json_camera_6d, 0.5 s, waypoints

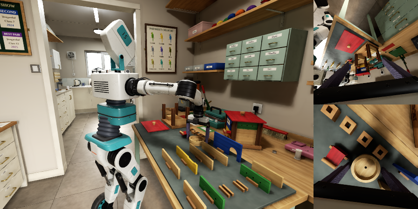R 273 240 955, 0 98 20, 77 13 -63, 120. L -131 -139 1419, 67 73 -16, 42 -18 89, 128. Base. Camera 1240, 0 -98 -20
{"right": {"position": [0.273, 0.240, 0.955], "rotation": [0.639, -0.154, 0.753, 0.769, 0.126, -0.627], "gripper": 0.120}, "left": {"position": [-0.131, -0.139, 1.419], "rotation": [-0.619, 0.662, 0.423, 0.417, -0.180, 0.891], "gripper": 0.128}, "base": [0.000, 0.000, 0.000]}

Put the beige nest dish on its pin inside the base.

{"right": {"position": [0.274, 0.241, 0.955], "rotation": [0.639, -0.156, 0.753, 0.769, 0.126, -0.626], "gripper": 0.066}, "left": {"position": [-0.131, -0.139, 1.419], "rotation": [-0.619, 0.662, 0.423, 0.417, -0.179, 0.891], "gripper": 0.128}, "base": [0.000, 0.000, 0.000]}
